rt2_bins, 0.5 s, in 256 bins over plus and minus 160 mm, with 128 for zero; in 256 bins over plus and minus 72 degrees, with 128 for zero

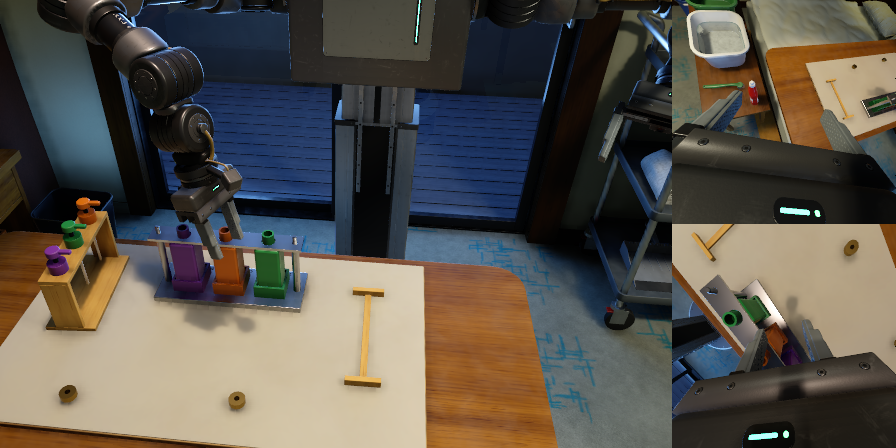R 539 -218 180, 10 25 -96, 94 -34 0, 50. L 479 429 347, 69 -34 -64, -42 -91 3, 110. Base. Camera 1289 56 820, -79 -9 -61, -12 99 1

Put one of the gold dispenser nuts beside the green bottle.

0 206 151 76 137 124 67 140 128 128 128 128 128 128 0 128 128 128
